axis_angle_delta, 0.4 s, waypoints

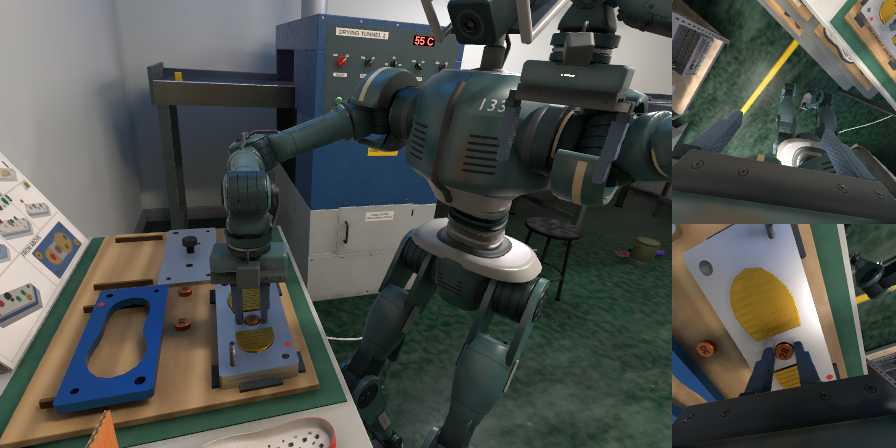R 490 -98 51, 0 1 -100, -80 59 1, 28. L 215 193 334, 0 0 -100, 0 -100 0, 110. Base. Camera 772 347 444, -66 -63 -40, -71 70 6

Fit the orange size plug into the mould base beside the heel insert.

right position: 0.0 0.0 0.0; rotation: -0.03 -0.01 1.00 0.8; gripper: 0.0
left position: 0.0 0.0 0.0
base: 0.0 0.0 0.0
